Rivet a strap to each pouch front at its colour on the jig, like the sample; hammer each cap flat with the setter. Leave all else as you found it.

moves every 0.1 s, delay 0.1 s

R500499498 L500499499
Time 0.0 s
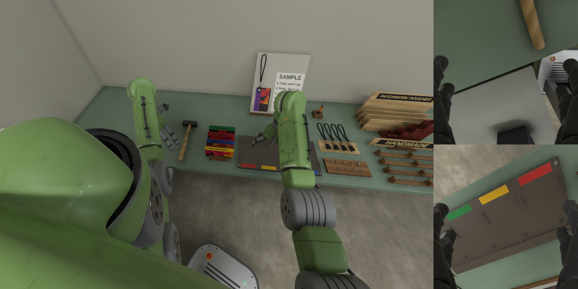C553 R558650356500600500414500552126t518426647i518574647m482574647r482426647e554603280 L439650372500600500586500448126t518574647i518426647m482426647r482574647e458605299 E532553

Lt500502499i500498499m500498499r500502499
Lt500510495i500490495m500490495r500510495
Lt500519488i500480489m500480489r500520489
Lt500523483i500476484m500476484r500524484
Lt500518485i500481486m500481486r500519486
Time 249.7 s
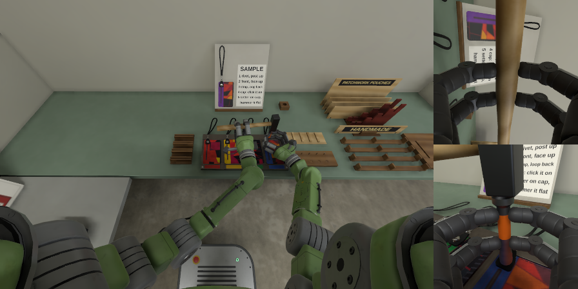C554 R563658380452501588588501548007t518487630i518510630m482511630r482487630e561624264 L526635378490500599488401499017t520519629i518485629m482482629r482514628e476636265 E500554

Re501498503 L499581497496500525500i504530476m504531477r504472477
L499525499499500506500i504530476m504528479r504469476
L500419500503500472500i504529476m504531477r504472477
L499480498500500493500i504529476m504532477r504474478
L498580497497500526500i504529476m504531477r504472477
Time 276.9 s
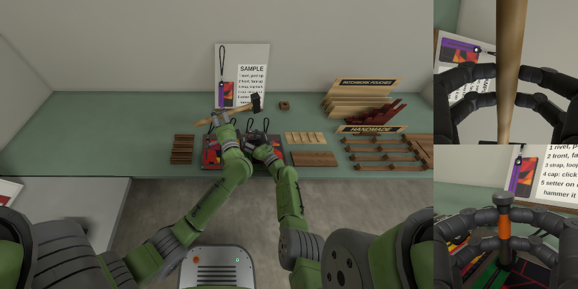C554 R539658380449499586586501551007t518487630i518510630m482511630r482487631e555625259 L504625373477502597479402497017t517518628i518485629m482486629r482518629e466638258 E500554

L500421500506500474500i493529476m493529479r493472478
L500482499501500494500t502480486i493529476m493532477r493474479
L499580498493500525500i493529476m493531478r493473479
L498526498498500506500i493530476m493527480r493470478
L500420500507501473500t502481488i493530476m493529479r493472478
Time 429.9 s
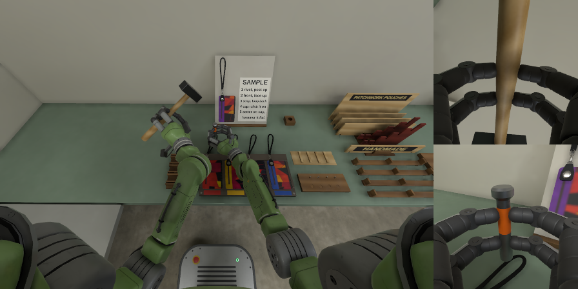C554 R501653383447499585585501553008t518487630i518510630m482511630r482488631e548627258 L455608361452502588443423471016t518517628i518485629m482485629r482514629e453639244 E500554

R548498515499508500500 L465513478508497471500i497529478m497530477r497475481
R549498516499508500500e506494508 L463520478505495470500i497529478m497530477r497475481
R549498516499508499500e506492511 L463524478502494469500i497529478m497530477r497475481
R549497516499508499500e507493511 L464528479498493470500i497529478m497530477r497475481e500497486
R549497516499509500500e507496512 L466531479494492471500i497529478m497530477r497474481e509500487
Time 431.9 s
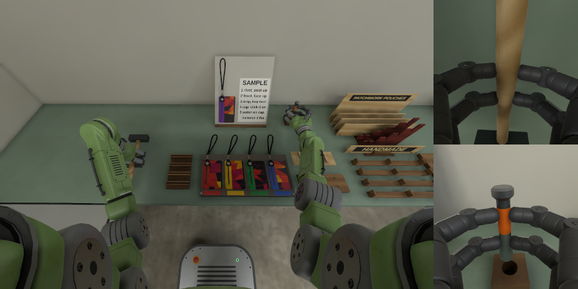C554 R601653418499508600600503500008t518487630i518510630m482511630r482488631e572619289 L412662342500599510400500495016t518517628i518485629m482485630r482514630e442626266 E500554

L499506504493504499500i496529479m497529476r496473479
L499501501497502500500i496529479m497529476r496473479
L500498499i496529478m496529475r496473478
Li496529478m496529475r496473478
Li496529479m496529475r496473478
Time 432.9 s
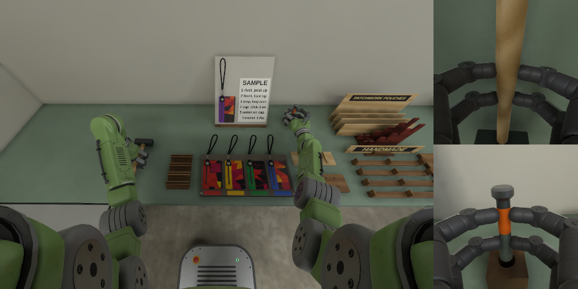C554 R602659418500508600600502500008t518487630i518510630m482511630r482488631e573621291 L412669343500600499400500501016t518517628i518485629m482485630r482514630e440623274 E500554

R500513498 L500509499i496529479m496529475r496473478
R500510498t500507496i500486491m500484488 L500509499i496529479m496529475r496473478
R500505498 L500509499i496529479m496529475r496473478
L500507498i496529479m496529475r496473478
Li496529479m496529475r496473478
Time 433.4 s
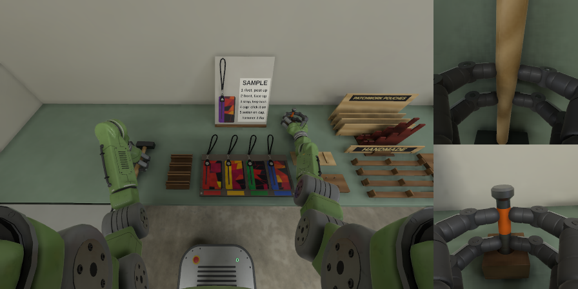C554 R602664418500508600600502500008t518487630i518510630m482511630r482488631e574622293 L412675343500600500400500501016t518517628i518485629m482485629r482515630e441626273 E500554

L500500499i496529479m496529476r496473478
Li496529479m496529476r496473478
Li496529479m496529476r496473478
Rt500504498i500490495m500489493r500510495 L500500499499500500500t501487493i498521488m498521486r498481487
Rt500501500i500498499m500497499r500503499 Lt500497499i499506498m499506498r499494498
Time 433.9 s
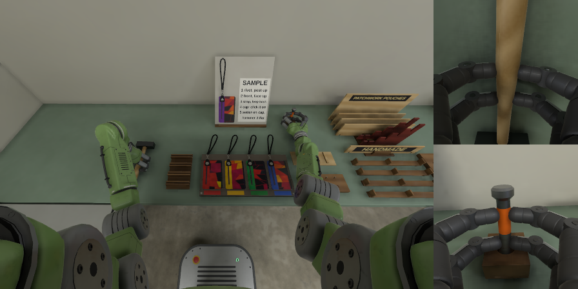C554 R602664418500508600600502500008t518487630i518510630m482511630r482488631e574622294 L412676343501600501400501501016t518517628i518485629m482485629r482515630e441627273 E500554

Rt500499500i500501500m500501500r500499500 Lt500501500i500501500m500500501r500500501
Rt500498500i500502500m500501500r500499500 Lt500501499i500499500m500499500r500501500
Ri500502500m500502500r500498500 Lt500501498i500499499m500498499
Rt500497500i500502500m500503500r500498500 Lt500502499i500498499m500498499r500501499
Rt500494500i500508500m500509500r500493499 Lt500506500i500494500m500493500r500506500
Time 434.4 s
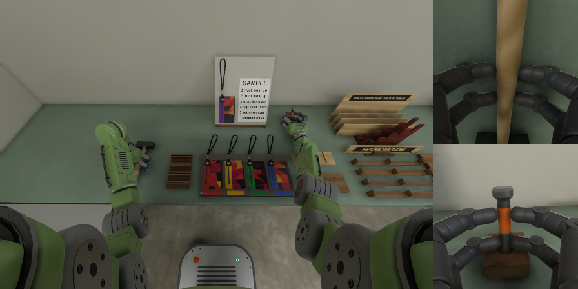C554 R602664418500508600600502500012t518485630i518512630m482512630r482486631e574622294 L412676344501600500400501501021t518520628i518483630m482483630r482517630e441627273 E500554

Rt500489501i500513500m500516500r500486499 Lt500510501i500486500m500487500r500513500
Rt500488500i500514500m500521500r500482499 Lt500510503m500487501r500514500
Rt500492500i500510500m500519500r500484499 Li500492500r500509500
Rm500514499r500489499 Lt501502501
Rm500503500r500500501 Lm500499500
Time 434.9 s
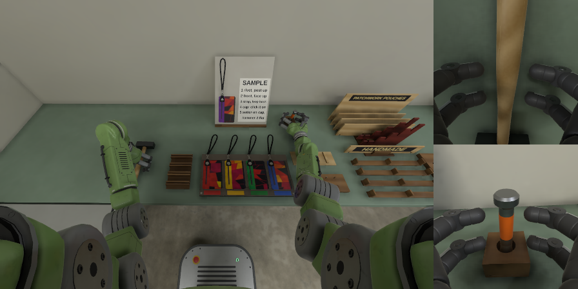C554 R602665418500508600600502500040t518471630i518527631m482534630r482467630e574622294 L412676343501600500400501501046t518532631i518470630m482470630r482531630e441627273 E500554

Rm500495501r500505501
Rm500492501
R500498496 L500497499
R500497488 L500489499
R499496479r500501500 L500481499
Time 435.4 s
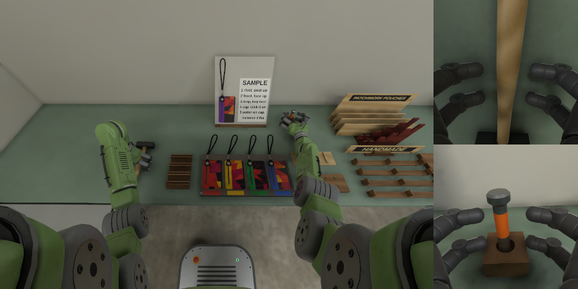C554 R602664417500508600600502500042t518471630i518529631m482530631r482470631e574623293 L412675343501600500400501501046t519531631i518470630m482469630r482531630e441627273 E500554

R499494472 L500476498
R500488469 L500473498
R500479467 L500472499
R499470466 L500473500
R499466469 L500478499
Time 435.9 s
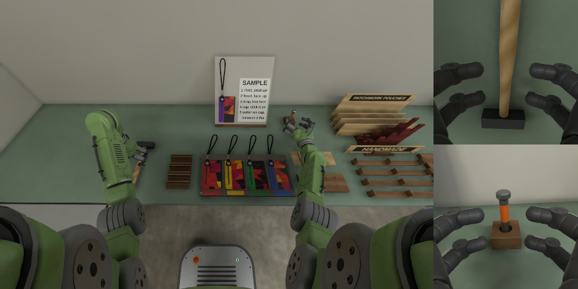C554 R602657402500509600600502500042t518471631i518529631m482529631r482471631e568626277 L412661343500600500400500501046t519531631i518470630m482469630r482531630e440621274 E500554

R500467474 L499484499
R500475481
R500484488 L500498500
R500492495
hold
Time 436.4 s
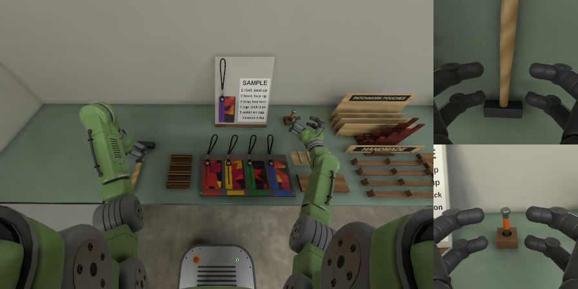C554 R602644391500508600600502500042t518471631i518529631m482529631r482471631e563622264 L412656344501600500400501501046t519531631i518470630m482469630r482531630e440617276 E500554

hold
hold
hold
hold
hold
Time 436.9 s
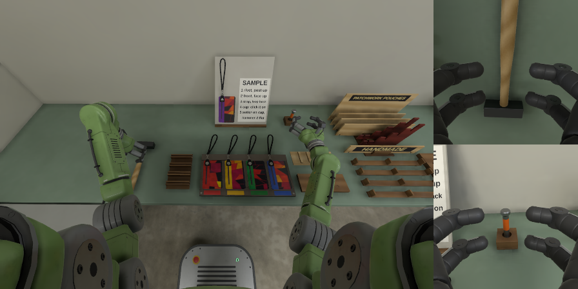C554 R602644391500508600600502500042t518471631i518529631m482529631r482471631e563622264 L412656344501600500400501501046t519531631i518470630m482469630r482531630e440617276 E500554

hold
hold
hold
hold
hold
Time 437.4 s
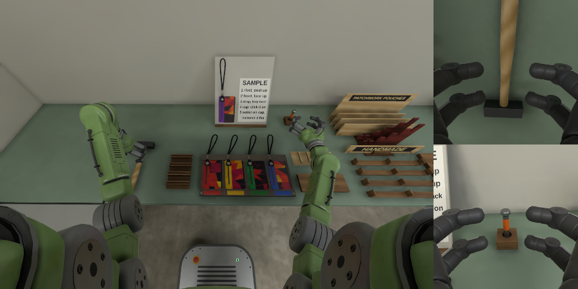C554 R602644391500508600600502500042t518471631i518529631m482529631r482471631e563622264 L412656344501600500400501501046t519531631i518470630m482469630r482531630e440617276 E500554

done
